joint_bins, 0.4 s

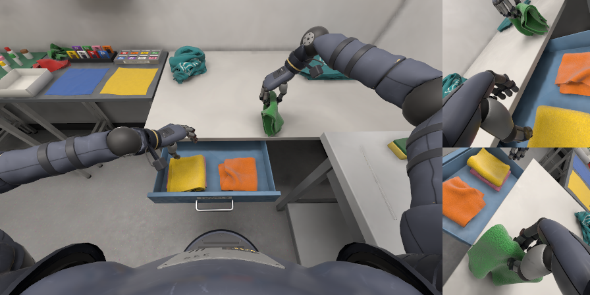R joints 90 35 -93 64 115 -75 -65, 617 -202 949, 0 -19 -98, 0 98 -19, 11, tips 15 34 123, 21 59 125, 4 61 125, -12 56 122, -28 58 109. L joints 59 63 -81 130 39 -42 39, 450 128 889, 16 -14 -98, -73 65 -21, 68, tips 15 -5 125, 21 -88 125, 4 -88 125, -13 -89 122, -27 -87 110. Torso joints 676. Base. Head 0 56. Camera 121 0 1375, 56 0 -83, 0 -100 0

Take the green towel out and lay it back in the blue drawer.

134 102 107 128 112 136 155 0 128 128 128 128 128 128 128 128 128 128 128 128 128 128 128 129 128 128 128 129 128 128 181 128 128 128 128 128 128 128 128 128 128 128 128 128 128 128 127 128 128 128 128 128
